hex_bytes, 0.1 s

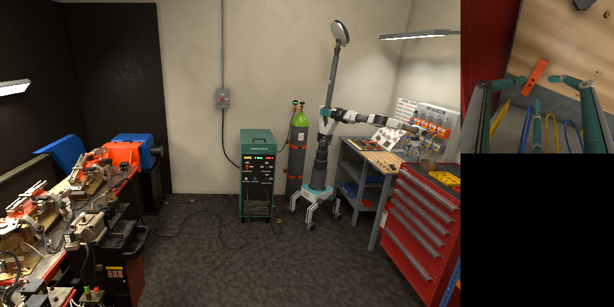R 1634 904 2136, 20 98 -3, 15 0 99, 56, tips 0 -34 200, 29 17 200, -30 17 199. Base. Camera 1830, 0 36 93, 100 0 0

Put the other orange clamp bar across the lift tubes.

7CD80C8DA800800800AE9800800800800800800800800800800800800
